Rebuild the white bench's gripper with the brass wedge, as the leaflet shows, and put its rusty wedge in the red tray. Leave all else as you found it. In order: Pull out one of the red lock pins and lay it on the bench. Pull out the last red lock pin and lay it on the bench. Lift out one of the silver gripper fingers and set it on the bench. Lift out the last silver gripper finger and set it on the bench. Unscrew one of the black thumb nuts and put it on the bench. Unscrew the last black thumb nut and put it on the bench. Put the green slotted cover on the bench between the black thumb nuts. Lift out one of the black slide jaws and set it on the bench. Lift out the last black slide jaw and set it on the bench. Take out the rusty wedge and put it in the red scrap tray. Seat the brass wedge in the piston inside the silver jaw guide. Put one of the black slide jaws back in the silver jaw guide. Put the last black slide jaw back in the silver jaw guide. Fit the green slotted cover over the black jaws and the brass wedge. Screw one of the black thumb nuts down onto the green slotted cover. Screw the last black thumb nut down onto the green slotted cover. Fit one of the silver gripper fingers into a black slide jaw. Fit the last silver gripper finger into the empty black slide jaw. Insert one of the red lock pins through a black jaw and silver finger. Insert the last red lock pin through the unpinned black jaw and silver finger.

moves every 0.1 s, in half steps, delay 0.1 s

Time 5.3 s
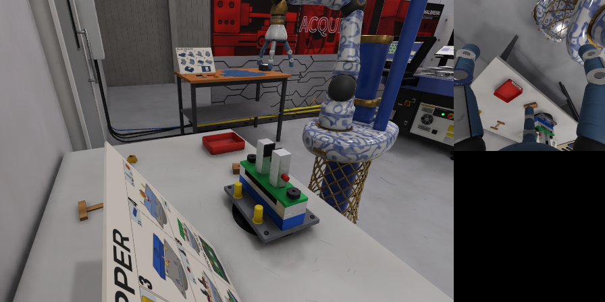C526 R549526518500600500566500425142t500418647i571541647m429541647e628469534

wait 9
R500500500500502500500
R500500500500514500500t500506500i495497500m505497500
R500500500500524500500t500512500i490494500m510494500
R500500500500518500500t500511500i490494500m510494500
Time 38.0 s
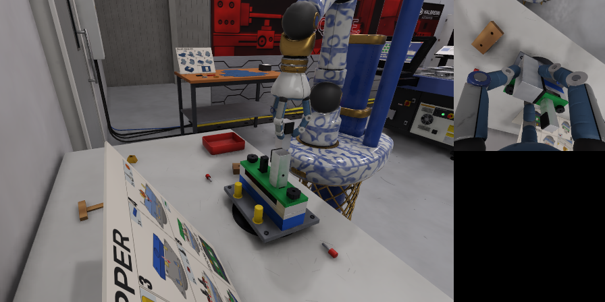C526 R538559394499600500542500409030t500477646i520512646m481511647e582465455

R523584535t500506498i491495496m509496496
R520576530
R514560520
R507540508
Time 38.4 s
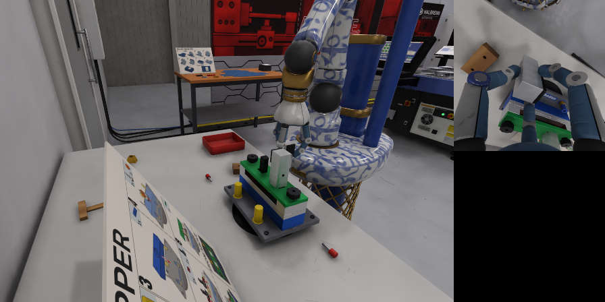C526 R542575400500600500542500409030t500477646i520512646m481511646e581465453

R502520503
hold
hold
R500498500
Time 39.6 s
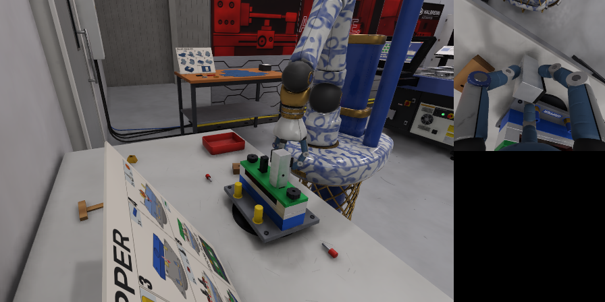C526 R543585401501600500542499409030t500477646i520512646m481511647e578466449

hold
hold
R500500500t500504499i493497497m508498497
Rt500501499i498499499m503499499
Rt500499500i501500500m499500500
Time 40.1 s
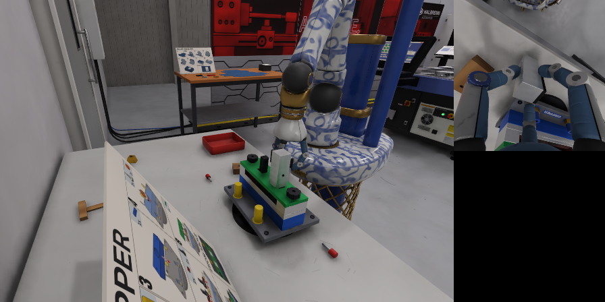C526 R543585402500600499542499409030t500477646i520512646m481511647e578466449

Rt500499500i501501500m499501500
Rt500498500i501501500m498501500
Rt500498500i501501500m498502500
Rt500495500i504503500m494504500
Rt500494500i505503500m494504500
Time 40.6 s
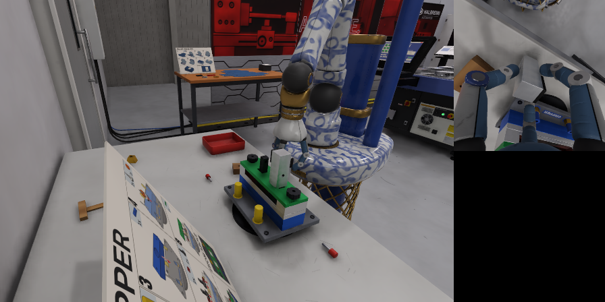C526 R543585402500600499542499409036t500474647i523513647m478513647e578466449

Ri504502500
hold
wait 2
R500498500
R500490500
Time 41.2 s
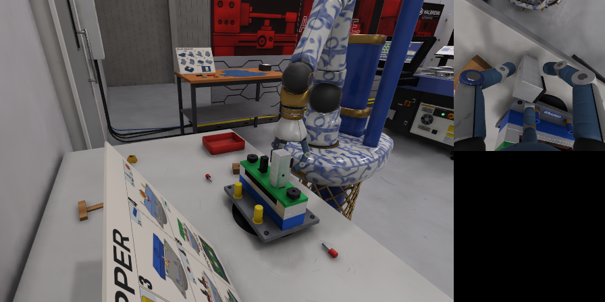C526 R543585402500600499542499409047t500469647i527516647m473516647e578466449

R500478500
R500468500
R500462500
R500456500
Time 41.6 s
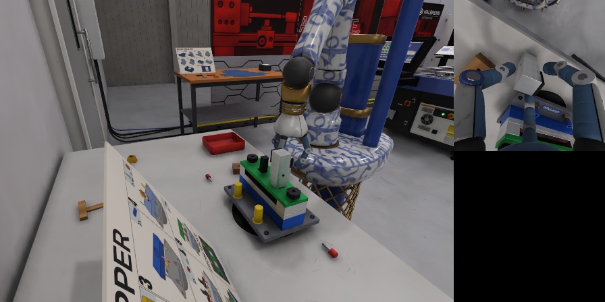C526 R543581402500600499542499409047t500469647i527516647m473516647e580465451

R499452498502502499500
R496444489502508499500
R491436477500514500500
R486428464500524500500
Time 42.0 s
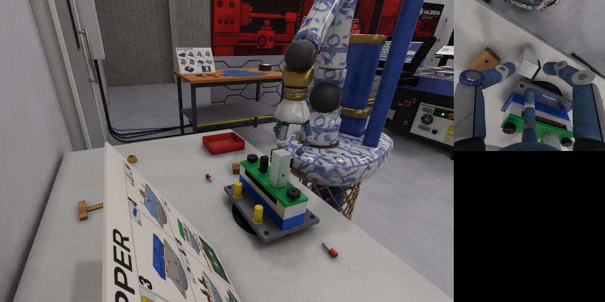C526 R543571401500600499540499408047t500469647i527516647m473516647e583464457

R482420453500534500500
R480420445502538499500
R480424445502538499500
R480434445500538500500
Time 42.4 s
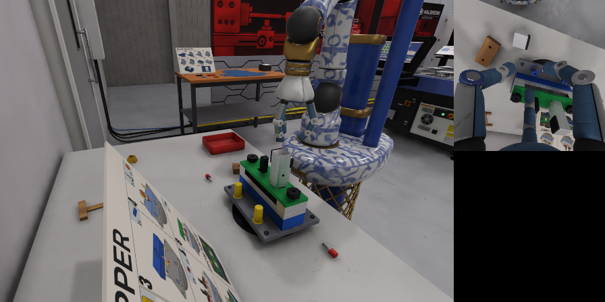C526 R540554392500600499519500402047t500469647i527516647m473516647e583465455

R480448445500538500500
R480468445500538500500
R480488445500538500500
R480498445498538501500
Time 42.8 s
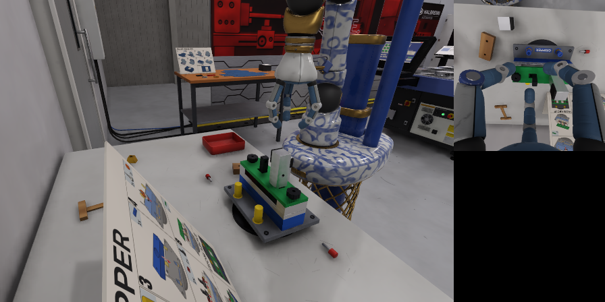C526 R535543379500600500488500401047t500469647i527516647m473516647e577467445

R480500445498538501500e484516449
R481502446498538501500
R481502446500536500500
R480502449500536500500
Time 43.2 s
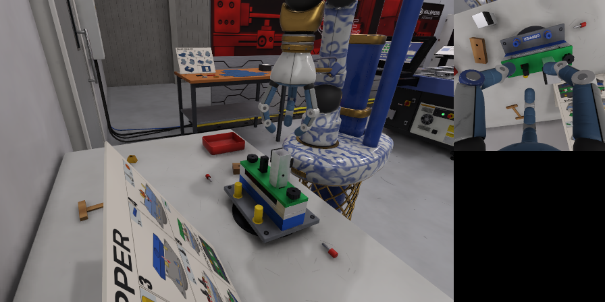C526 R531543369500600500464500407047t500469647i527516647m473516647e574469437

R482506453498532501500
R488516468498522501500
R493522483498512501500
R496516493498506501500
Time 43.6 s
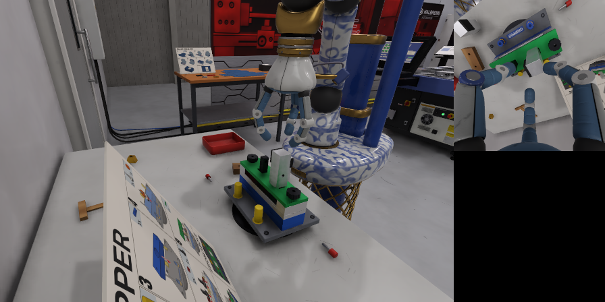C526 R528545359500600501444501417047t500469647i527516647m473516647e571474427

hold
hold
hold
R499510498500502500500
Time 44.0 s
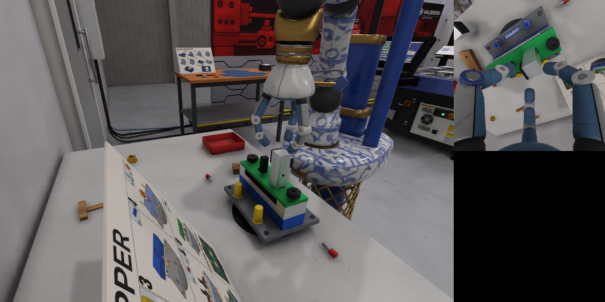C526 R527547358500600500442500418047t500469647i527516647m473516647e571474426

R499520498
R499528498
R500530500
R500534500
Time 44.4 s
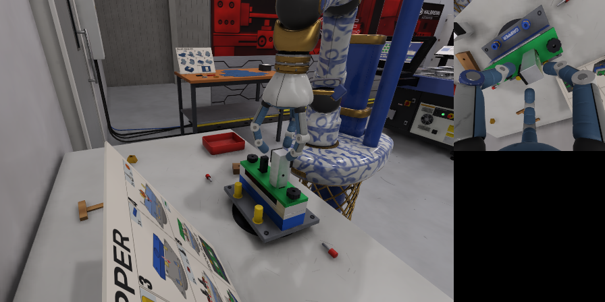C526 R527551358500600500441500419047t500469647i527516647m473516647e570475426

R500538500
R500534500
R500524500
R501512502
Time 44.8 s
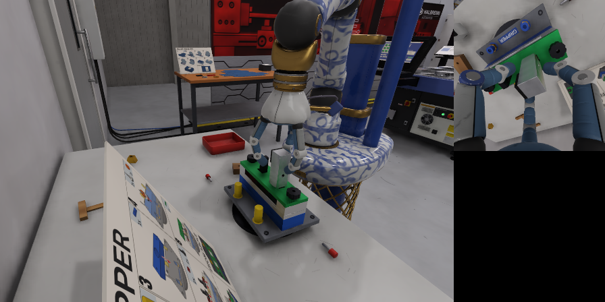C526 R527558358500600500441500419047t500469647i527516647m473516647e570476424

hold
hold
Rt500503500i497499500m503498500
Rt500505500i495497500m505496500
Rt500505500
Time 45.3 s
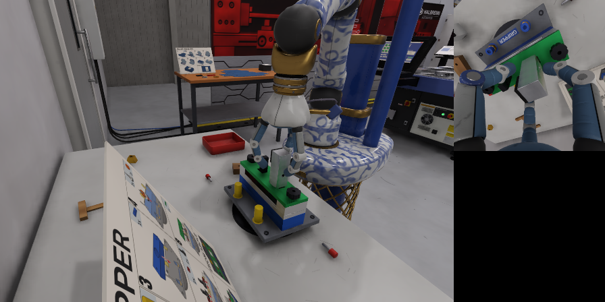C526 R527559358500600500441500419044t500470647i526515647m474515647e570476424

Rt500505500i495497500m505497500
Rt500505500i495497500m506497500
Rt500505500i499500500m506497500
R498500501t500505500m501499499
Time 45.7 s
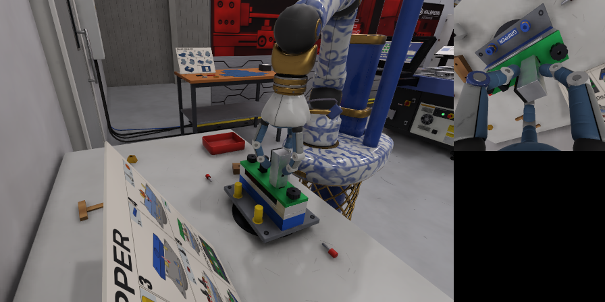C526 R527559358500600500441500419032t500476647i522512647m479512648e570476424

Rt500502499i495497498m505497497
Rt500505497i489494495m509495495
Rt500506497i488493495m511494495
Ri490495496m510494496
Rt500504499i493497498m507496498
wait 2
R500488500t500504498m507496497
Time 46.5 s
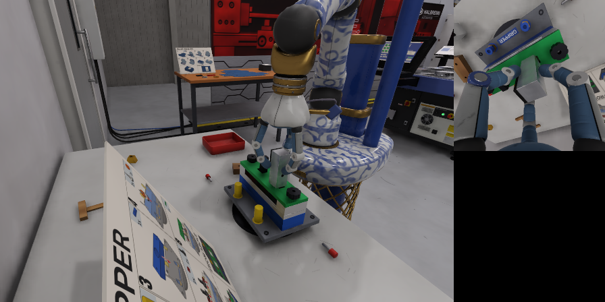C526 R527559358500600500441500419031t500477647i521512647m480511647e569476424

R500476500
R500464500
R500458500
R500456500t500505498i492496497m508495497
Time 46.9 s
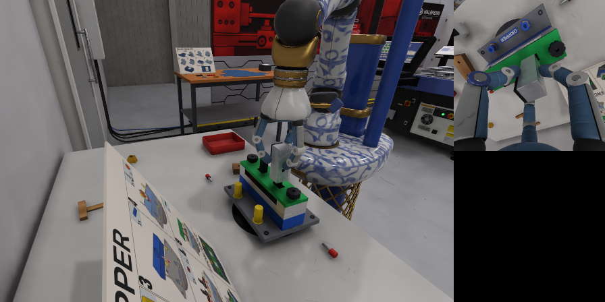C526 R527554358500600500441500419031t500477646i521512647m480511647e570475425

R504458500t500506498i491495496m509495496
R520464498i490495496
R541470495
R568482491
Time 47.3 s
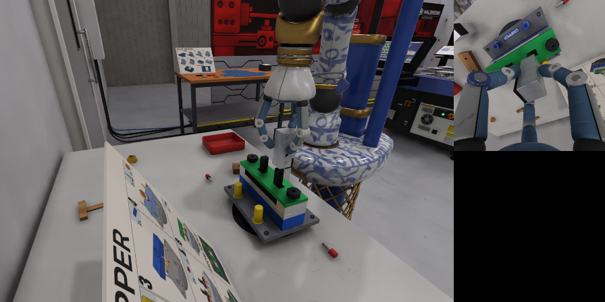C526 R529547358500600500441500419030t500477646i521512647m480511647e571474427

R588496488
R591516489
R584536489
R568560491t500507497i493495497m508494496
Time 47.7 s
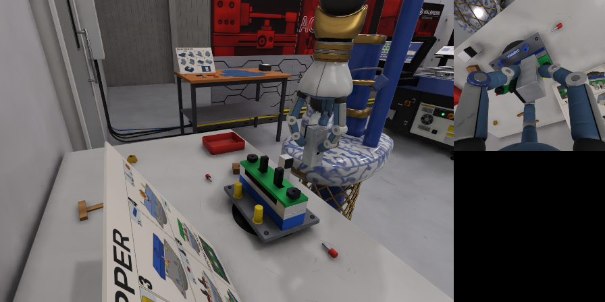C526 R545546356499600500441500419030t500477646i520512647m481511647e577472430

R556576493499498498500
R546584496
R542586497
R539584496
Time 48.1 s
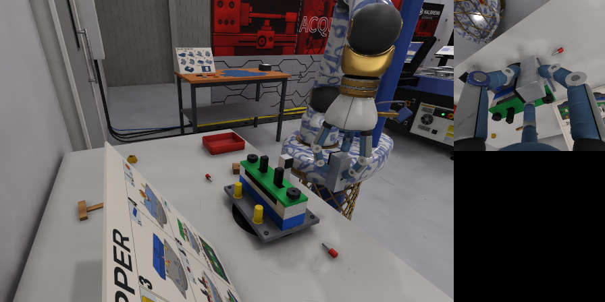C526 R558561354500600500442500419029t500477646i520511647m481511647e580472428

R535576496
R522560499
R511542498
R503522501
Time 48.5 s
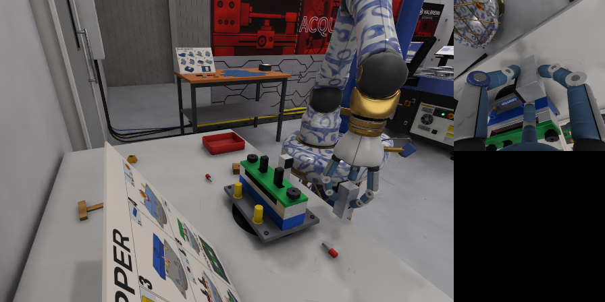C526 R565579353500600500442500419029t500477646i520511647m481511647e581475421

hold
Ri493494497m507493497
hold
hold
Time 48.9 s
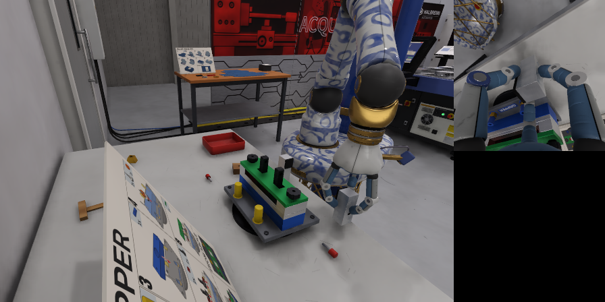C526 R565581353500600500442500419029t500477646i520511647m481511647e580476421

R501502497501500502500
R502508496
R502514496503500501500
R500516500
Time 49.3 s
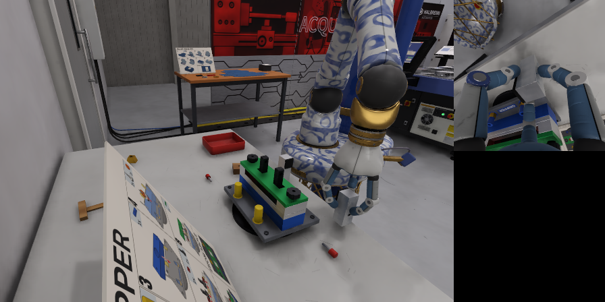C526 R565582353499600500442500419029t500476646i520511647m481511647e581476420

R500514500
R498510501
R500504500
hold
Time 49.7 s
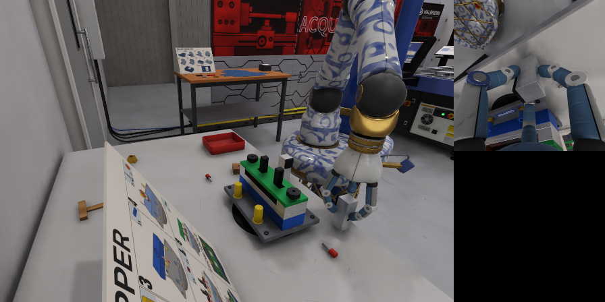C526 R565585353499600501442501419029t500476646i520511647m481511647e580477418

hold
hold
R498500501t500506498i496496498m505495497
Rt500502499i498499499m502498499
Rt500499500i501500500m499500500
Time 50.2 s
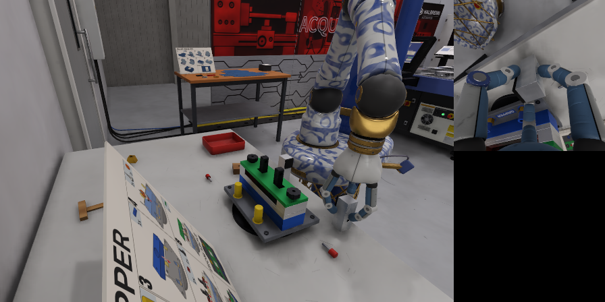C526 R565585353499600501442500419029t500476646i520511647m481511647e580477418

Rt500499500i501501500m499501500
Rt500498500i502501500m498501500
Rt500498500i502501500m498501500
Rt500495500i505503500m494503500
Rt500495500i505503500m494504500
Ri504503500
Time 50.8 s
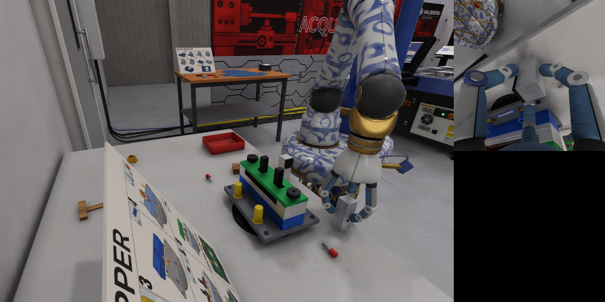C526 R565585353499600501442500419037t500472647i523513647m477513647e580477418

hold
hold
R500498500
R500496500
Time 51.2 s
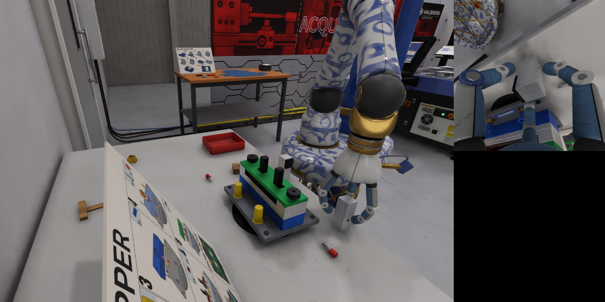C526 R565585353499600501442501419047t500468647i527516647m473516647e580477418

R500488500
R500480500
R500470500
R500460500
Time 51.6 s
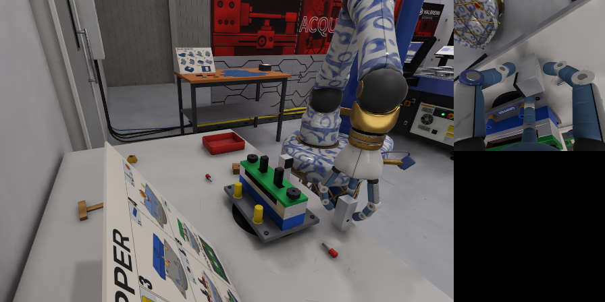C526 R565582353499600501442500419047t500468647i527516647m473516647e581477419

R500456500
R497454499t500503500i497498500m503498500
R486456496500508500500t500505500i496497500m505497500
R471460494500516500500t500505500
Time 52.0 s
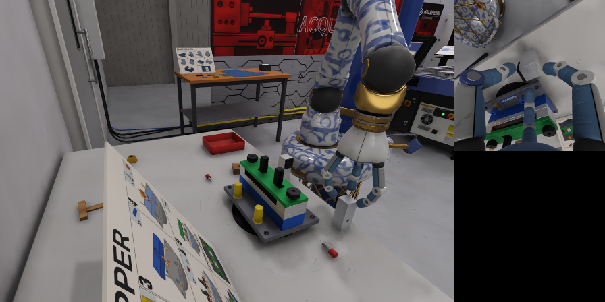C526 R565573353499600501442500419044t500470647i526515647m474515647e581475423

R454466488500524500500t500503499i495497498m505497498
R441472486500532500500t500501500i499500500m501499500e492508486
R435476484500536500500
R435476484498536501500
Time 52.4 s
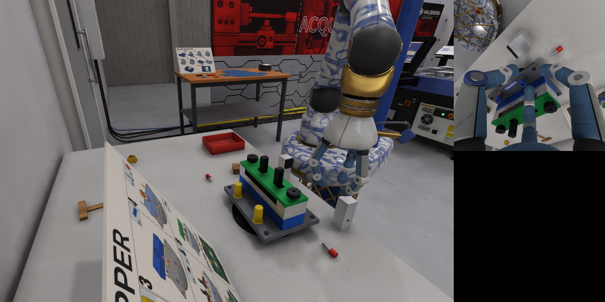C526 R555566350500600501427500432035t500474646i522513646m478512646e579475422

R434476485498536501500
R434476485498536501500
R436480486500534500500
R444486486500530500500
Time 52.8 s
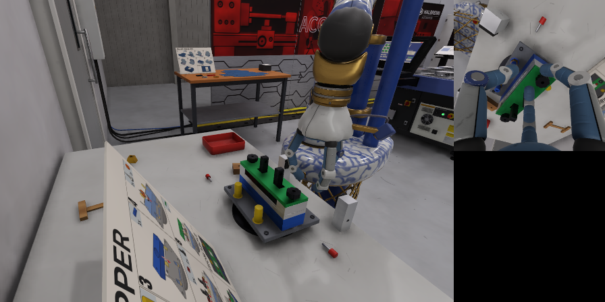C526 R541561347500600500412500453036t500474647i523513647m478513647e576478418

R460502491498522501500
R479516496498512501500
R492512498
R497504499500502500500
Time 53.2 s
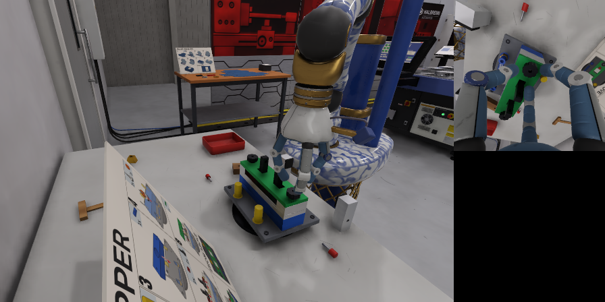C526 R534562345500600500406500466036t500474647i523513647m478513647e572481414

hold
hold
R498504501
R496510500
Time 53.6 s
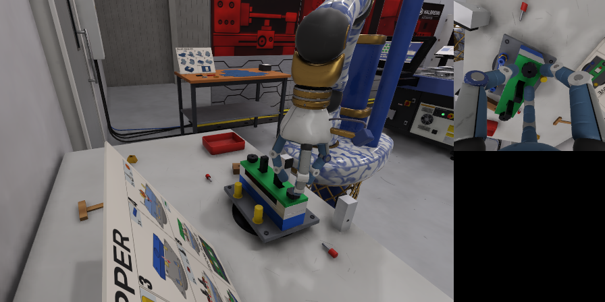C526 R534562345500600500406500467036t500474647i523513647m478513647e572482414

R497518499
R500522500
R501520502
R501516502
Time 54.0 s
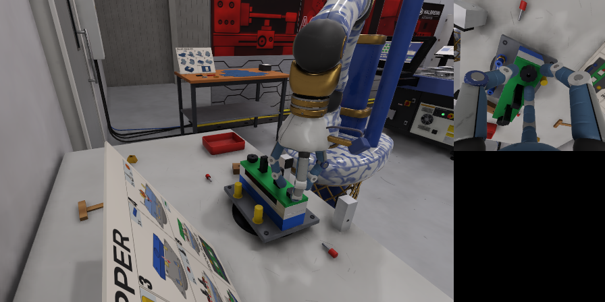C526 R533566345500600500406500467036t500474647i523513647m478513647e571482413

R500510500
hold
hold
Rt500503500i497498500m503498500
Rt500505500i495497500m505497500
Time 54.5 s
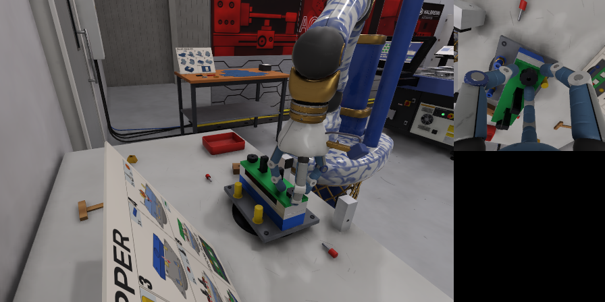C526 R533568345500600500406500467036t500474647i523513647m478513647e571483413

Rt500505500m505497500
Rt500505500i495497500m505497500
Rt500505500i495497500m505497500
Rt500499500i495497500m501500499
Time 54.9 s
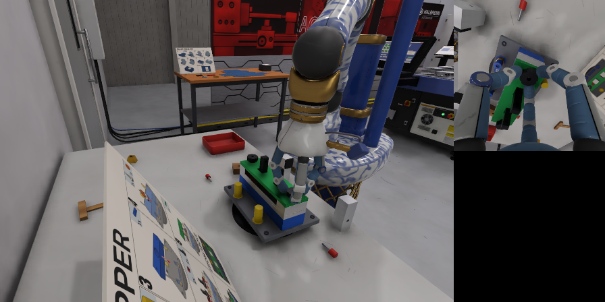C526 R533568345500600500406500467025t500479647i517510647m482510648e571483413

Rt500504498i496497498m506497497
Rt500511495i487492493m516491492
Rt500516493i483490489m520488489
hold
hold
Rt500513494
Ri484492491
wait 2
R498498501500454500500
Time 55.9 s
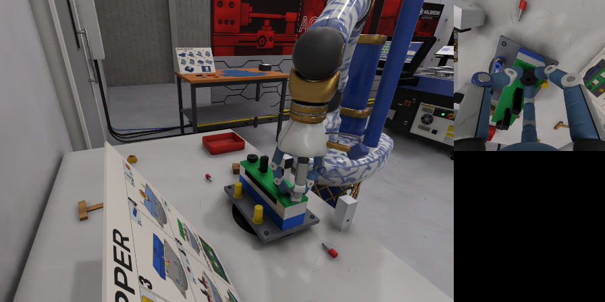C526 R533568345500600500406500467021t500481646i515508646m483509647e571483413

R498500501500408500500
R498500501500388500500t500515493i483491490m520489488
R498498501500386500500t500517492i480490488m522487487
R498500501500386500500t500518491i478489486m524486485
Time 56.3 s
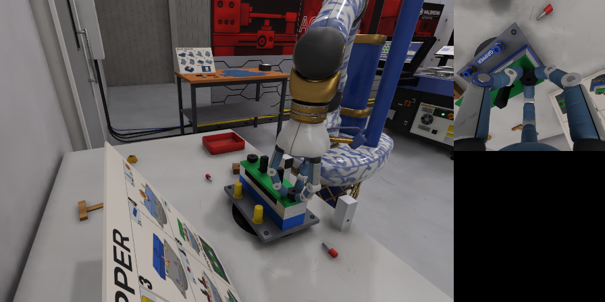C526 R533568345500600500443500418021t500481646i515508646m484509647e569482414

R498500501500394500500t500519490i477488485m525485484
R497500499500434500500
R497500499502474499500i477489485
hold
